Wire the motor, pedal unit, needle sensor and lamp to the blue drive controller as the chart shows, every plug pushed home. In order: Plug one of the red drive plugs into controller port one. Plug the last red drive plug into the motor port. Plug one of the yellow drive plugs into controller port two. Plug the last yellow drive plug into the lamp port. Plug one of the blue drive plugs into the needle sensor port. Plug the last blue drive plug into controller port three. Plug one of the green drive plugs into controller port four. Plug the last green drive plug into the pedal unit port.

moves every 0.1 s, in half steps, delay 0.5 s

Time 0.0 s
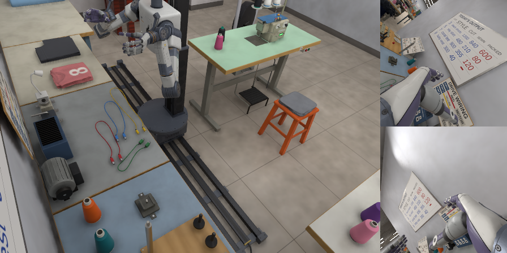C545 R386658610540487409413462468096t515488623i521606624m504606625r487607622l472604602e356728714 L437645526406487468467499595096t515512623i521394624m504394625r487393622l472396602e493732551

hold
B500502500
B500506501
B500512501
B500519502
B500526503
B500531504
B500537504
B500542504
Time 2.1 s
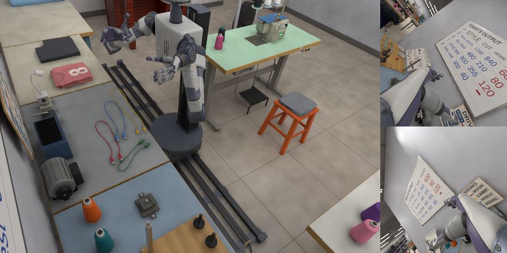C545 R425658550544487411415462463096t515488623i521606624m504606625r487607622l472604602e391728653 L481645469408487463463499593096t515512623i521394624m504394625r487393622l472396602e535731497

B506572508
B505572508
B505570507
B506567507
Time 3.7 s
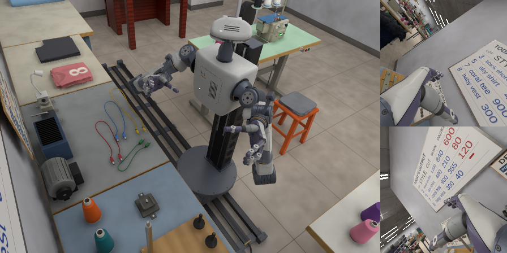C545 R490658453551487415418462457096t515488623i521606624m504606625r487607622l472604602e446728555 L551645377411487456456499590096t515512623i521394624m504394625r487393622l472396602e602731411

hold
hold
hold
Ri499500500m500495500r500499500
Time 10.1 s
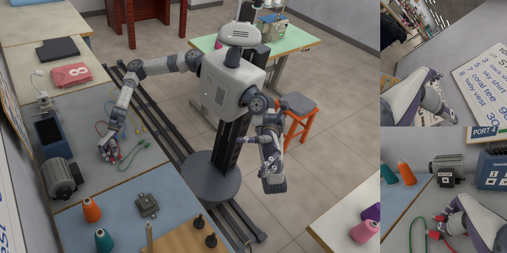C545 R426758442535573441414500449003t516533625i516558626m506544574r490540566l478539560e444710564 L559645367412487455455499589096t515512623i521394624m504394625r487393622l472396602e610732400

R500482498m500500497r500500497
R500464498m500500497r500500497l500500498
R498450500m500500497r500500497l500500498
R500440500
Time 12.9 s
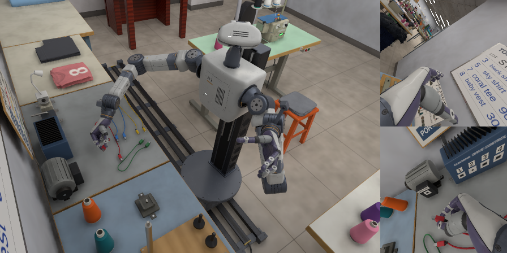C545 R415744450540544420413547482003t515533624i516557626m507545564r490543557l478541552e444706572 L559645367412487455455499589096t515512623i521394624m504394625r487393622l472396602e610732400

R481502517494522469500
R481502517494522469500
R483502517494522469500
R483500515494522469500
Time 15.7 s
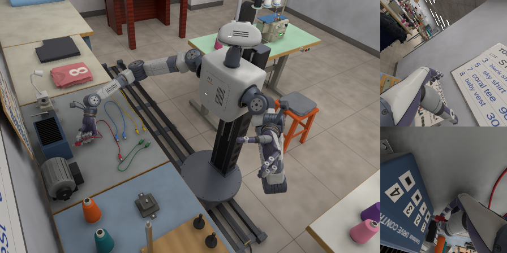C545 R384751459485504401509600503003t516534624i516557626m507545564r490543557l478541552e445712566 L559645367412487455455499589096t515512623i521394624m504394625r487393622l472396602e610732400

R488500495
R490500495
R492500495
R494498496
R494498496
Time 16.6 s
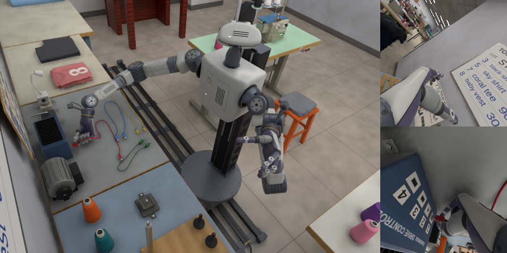C545 R381751457485503401509600502003t516534624i516557626m507545564r490543557l478541552e444712562 L559645367412487455455499589096t515512623i521394624m504394625r487393622l472396602e610732400

Rt502513496i502487496r500500499l500500499
Rt503514495i503486494
Rt503515495i503484494
Rt503518493i503481492
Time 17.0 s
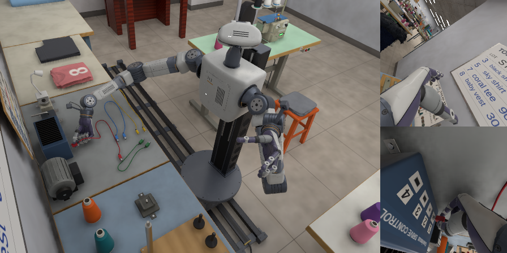C545 R380750457485505401511599503003t515534624i516557626m507545564r490543557l478541552e444711560 L559645367412487455455499589096t515512623i521394624m504394625r487393622l472396602e610732400

R492494493505500492500t504529487i505471485m500500501r500500501l501500501
R487488489509500485500t506536481i508464478
R485488485509500487500t507536481i508463478m499500500
R483490483i508462477m500500499r500500499l500500499
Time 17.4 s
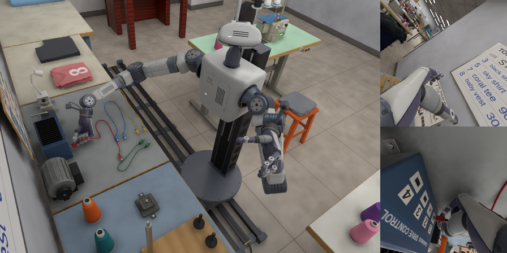C545 R380750457485505401511599504002t515535624i516557626m507545563r490543556l478541551e444711560 L559645367412487455455499589096t515512623i521394624m504394625r487393622l472396602e610732400

R481490483500502498500t508534482
R481490481
R483492481t510531484
R485492483t508531484
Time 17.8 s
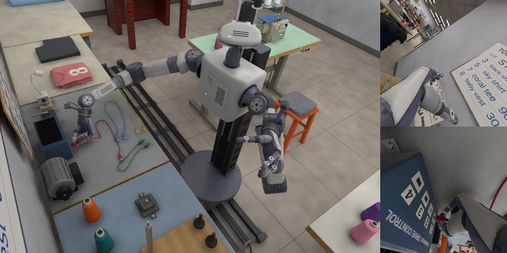C545 R379750456486510402518598508000t514537623i516558626m507545564r490543557l479541552e443709555 L559645367412487455455499589096t515512623i521394624m504394625r487393622l472396602e610732400

hold
hold
hold
Ri509457475
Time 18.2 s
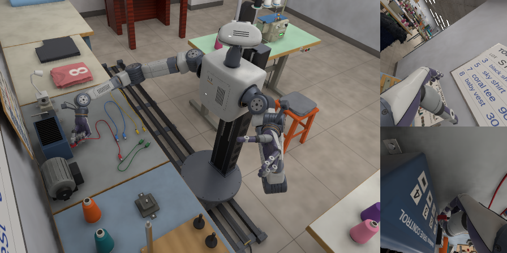C545 R378750455486513402520597510000t512540622i516560626m507545563r490543556l478541551e443708552 L559645368412487455455499589096t515512623i521394624m504394625r487393622l472396602e610731400

hold
R491494491
R496498498
R498500502500500500500t506518492i505472488
R498500502t501503499i501495499
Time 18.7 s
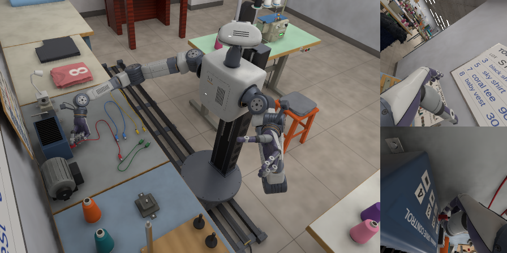C545 R377749455486513402520597510000t510542621i515562626m507545563r490542556l478541551e443708550 L559645368412487455455499589096t515512623i521394624m504394625r487393622l472396602e610731400

Rt499499500i499502500
Rt500497500i499504500
Rt501493500i499507499m500500502r500499502l500499501
Rt504489502i500505499r500497503l501498503
Rt504491502i500502499m500499507r500498506l501498505
Rt503494502i500499500m500497506
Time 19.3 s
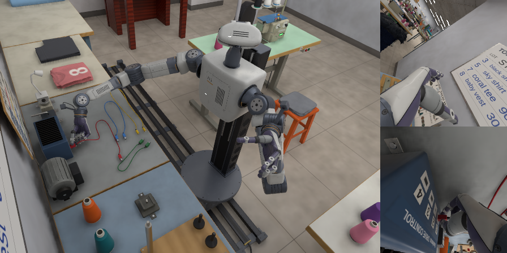C545 R377750455486513402521597510000t510540622i516562627m507545563r490542556l478541551e442708551 L559645367412487455455499589096t515512623i521394624m504394625r487393622l472396602e611732400

R502500506t503496502i500498500m500499507r500500503
R508498523i500498500m500500505r500500502l500501503
R515494539502500502500t503497501r500500502
R522488552504496506500t501499500r500500502l500500503
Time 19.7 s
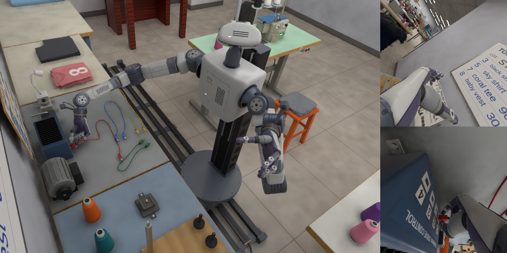C545 R377749455486513402520597510010t512532623i515569626m507545564r490540558l478540553e442708551 L559645367412487455455499589096t515512623i521394624m504394625r487393622l472396602e610732400

R526480550509492515500m499500501r500500502
R527474538512486521500t500501500r500500502
R526470524516484527500
R525468516518482529500e497464534
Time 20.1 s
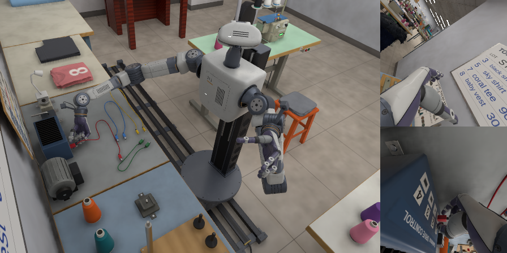C545 R378749458486513402520597510013t515527625i515567626m507543573r490540563l479539557e443708557 L559645367412487455455499589096t515512623i521394624m504394625r487393622l472396602e610732400

R525466514520482532500
R525466514520482532500
R525468514520482530500
R523466514520482530500
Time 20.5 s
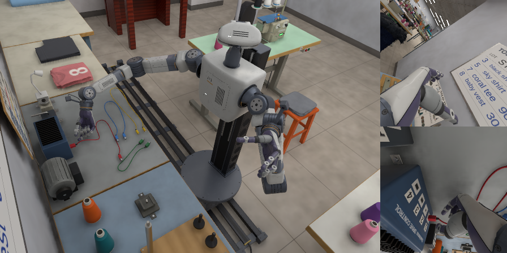C545 R383745467490518402508598517013t515527625i515567626m506543574r490540565l479539559e443705569 L559645367412487455455499589096t515512623i521394624m504394625r487393622l472396602e610732400

R525468514520482530500
R525468512518482531500
R525466512518482531500
R525466512520482532500
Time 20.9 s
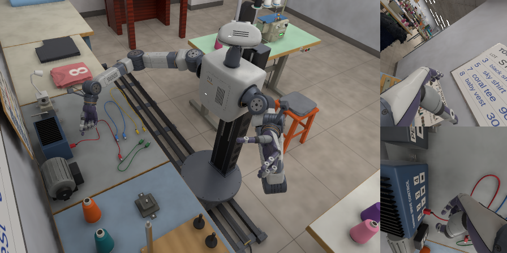C545 R388740469496528404487595528013t516528625i515567626m506543574r490540566l479539559e443699574 L559645367412487455455499589096t515512623i521394624m504394625r487393622l472396602e610732400

R525466514520482530500
R525470512518482529500
R523472512516484527500
R521476510514486523500
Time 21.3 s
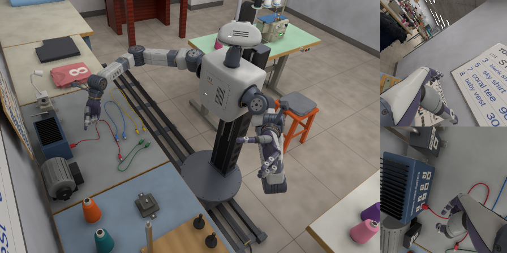C545 R394733472501542409461584538013t516528625i515567626m506543574r490540566l479539559e443694579 L559645367412487455455499589096t515512623i521394624m504394625r487393622l472396602e610732400

R516482507511490517500
R508490503
R502498500502498502500
hold
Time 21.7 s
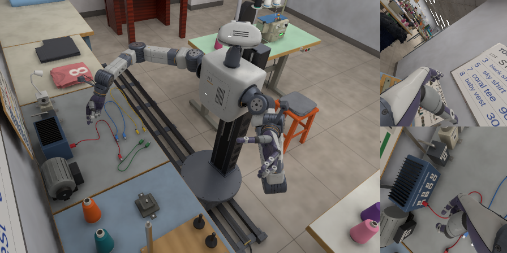C545 R398728475502553415442570542013t516528625i515567626m506543574r490540566l479539559e444691581 L559645367412487455455499589096t515512623i521394624m504394625r487393622l472396602e610732400

hold
R502500500 L502500500 B500501500
B501507504
B502519512
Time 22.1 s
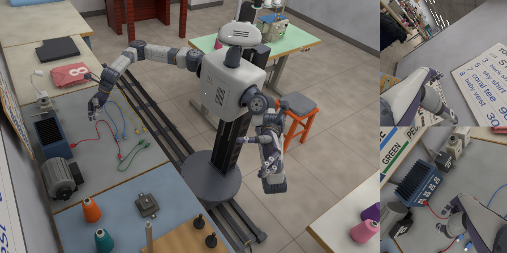C545 R401724477501559419431559542013t516528625i515567626m506543574r490540566l479539559e444689583 L559645367412487455455499589096t515512623i521394624m504394625r487393622l472396602e610732400

B504534522
B507546529
B510554534
B511556536
R498500502 B512553535
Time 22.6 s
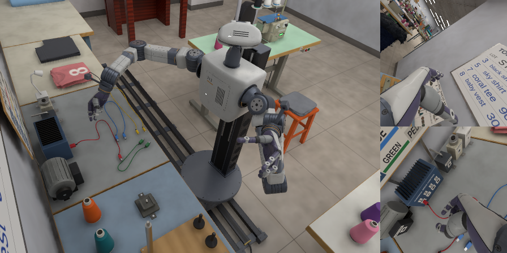C545 R402724476501559419431559542013t516528625i515567626m506543574r490540566l479539559e444689582 L560645367412487455454500589096t515512623i521394624m504394625r487393622l472396602e611732399

B512547531
B509535523
B506521514
hold
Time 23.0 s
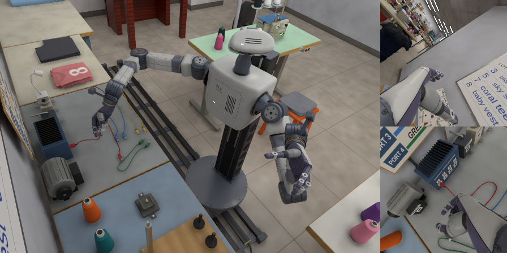C545 R417724446508559420427559536013t516528625i515567626m506543574r490540566l479539559e450689556 L583645350416487448447499585096t515512623i521394624m504394625r487393622l472396602e631732387

hold
hold
hold
hold
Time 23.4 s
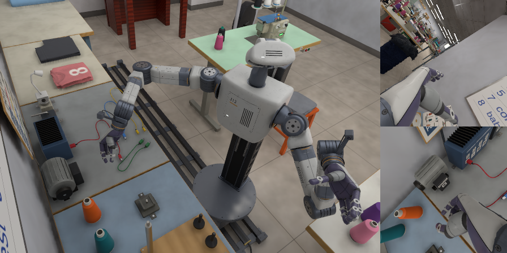C545 R436724410515560421424558529013t516528625i515567626m506543574r490540566l479539559e458689523 L611646331421487440439499580096t515512623i521394624m504394625r487393622l472396602e656732374

hold
hold
hold
hold
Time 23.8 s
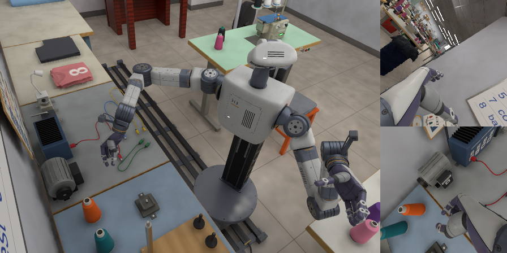C545 R435724411516559421424559529013t516528625i515567626m506543574r490540566l479539559e458689523 L610645333421487440439500579096t515512623i521394624m504394625r487393622l472396602e655732374

hold
R501502510500494504500
R500506520499488510500
R498510532499480516500
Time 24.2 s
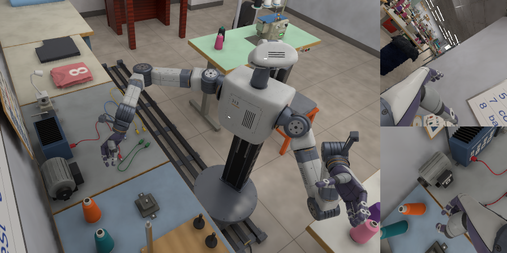C545 R436724411516559421424559529013t516528625i515567626m506543574r490540566l479539559e458689523 L611645332421487439439499579096t515512623i521394624m504394625r487393622l472396602e655732374

R499512540499476518500
R499514546499472520500
R500514548498470522500
R500514550498468524500
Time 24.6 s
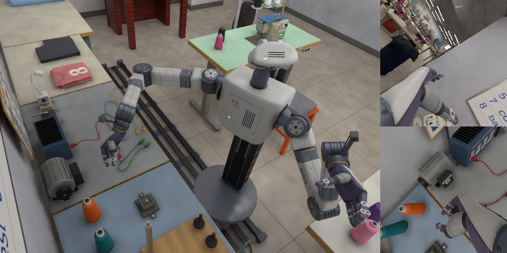C545 R436724412517559421423557527013t516528625i515567626m506543574r490540566l479539559e459689525 L611645332422487439439499579096t515512623i521394624m504394625r487393622l472396602e655732374

R500514552498468524500
R500516552498468524500
R498516552498468524500
R498514550496468524500
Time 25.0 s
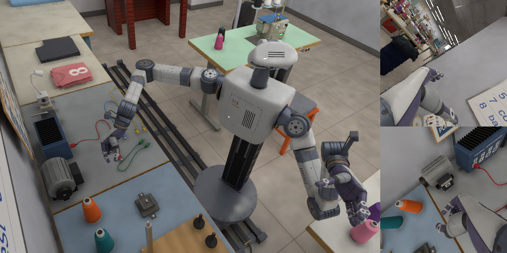C545 R436727420522561424412547512013t516528625i515567626m506543574r490540566l479539559e462689537 L611645332421487440439499579096t515512623i521394624m504394625r487393622l472396602e655732374

R498514550498468524500
R500514550498468524500
R500518550498468524500
R500524550498466524500
